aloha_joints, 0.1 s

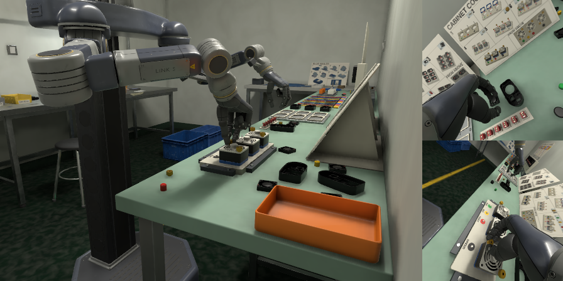R joints 45 79 -84 92 105 -69 -44, 461 -95 68, -1 -1 -100, 7 100 -1, 6, tips 14 36 124, 24 56 125, 7 59 125, -10 41 63, -21 39 57. L joints 90 74 -76 106 71 -71 12, 450 405 98, 0 0 -100, -100 0 0, 22, tips 16 -28 125, 24 -65 125, 6 -65 125, -10 -40 66, -22 -40 59. Torso joints 476. Base. Camera 775 -791 267, -45 85 -26, 88 47 0
[1.577, 1.299, -1.322, 1.850, 1.238, -1.241, 0.211, 0.23, 0.016, -0.028, 0.125, 0.024, -0.065, 0.125, 0.006, -0.065, 0.125, -0.010, -0.040, 0.066, -0.022, -0.040, 0.059, 0.793, 1.387, -1.463, 1.604, 1.826, -1.208, -0.769, 0.07, 0.014, 0.036, 0.124, 0.024, 0.056, 0.125, 0.007, 0.059, 0.125, -0.010, 0.041, 0.063, -0.021, 0.039, 0.057, 0.476, 0.000, 0.000, 0.000]

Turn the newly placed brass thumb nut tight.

[1.575, 1.300, -1.321, 1.848, 1.238, -1.242, 0.212, 0.23, 0.015, -0.028, 0.125, 0.024, -0.065, 0.125, 0.006, -0.066, 0.125, -0.010, -0.040, 0.066, -0.021, -0.040, 0.059, 0.872, 1.433, -1.531, 1.790, 1.585, -1.017, -0.237, 0.00, 0.018, 0.056, 0.116, 0.022, 0.047, 0.121, 0.006, 0.048, 0.120, -0.010, 0.041, 0.061, -0.020, 0.040, 0.055, 0.476, 0.000, 0.000, 0.000]
